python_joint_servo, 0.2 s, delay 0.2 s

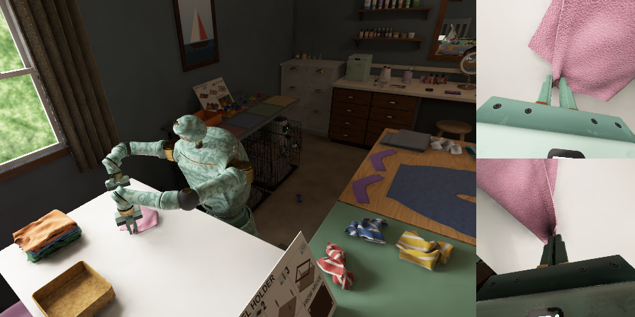R joints 99 73 -68 124 130 -104 21, 487 -285 45, 13 24 -96, 89 -46 1, 2. L joints 114 -5 -91 62 131 -107 -15, 581 -80 15, -3 -6 -100, -90 43 0, 15. Torso joints 136. Base. Camera 1054 935 920, -69 -54 -49, -59 81 -6
right.servo_j([1.727, 1.276, -1.180, 2.156, 2.267, -1.819, 0.360])
right.gripper.move(0.002)
left.servo_j([1.989, -0.084, -1.590, 1.085, 2.295, -1.866, -0.256])
left.gripper.move(0.015)
torso.move(0.136)
base.move(0.000, 0.000, 0.000)

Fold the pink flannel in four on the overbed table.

right.servo_j([1.728, 1.276, -1.181, 2.155, 2.267, -1.819, 0.363])
right.gripper.move(0.001)
left.servo_j([1.988, -0.057, -1.595, 1.144, 2.288, -1.853, -0.231])
left.gripper.move(0.005)
